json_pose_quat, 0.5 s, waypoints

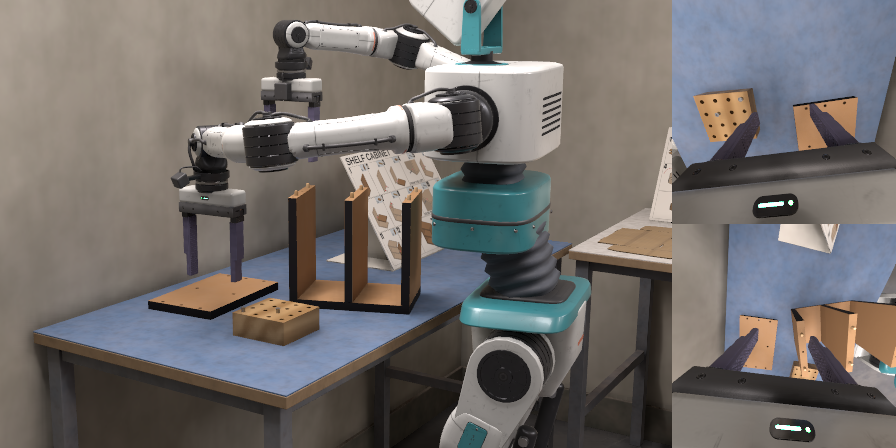R 513 -86 302, 0 0 -100, -99 10 0, 94. L 541 212 106, 0 0 -100, 100 -10 0, 94. Base. Camera -437 1856 605, 39 -90 -21, -92 -40 0
{"right": {"position": [0.513, -0.086, 0.302], "rotation": [0.001, 0.670, -0.742, 0.000], "gripper": 0.094}, "left": {"position": [0.541, 0.212, 0.106], "rotation": [0.000, 0.741, 0.672, 0.001], "gripper": 0.094}, "base": [0.000, 0.000, 0.000]}

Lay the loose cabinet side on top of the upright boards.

{"right": {"position": [0.556, -0.086, 0.271]}, "left": {"position": [0.583, 0.213, 0.078]}}
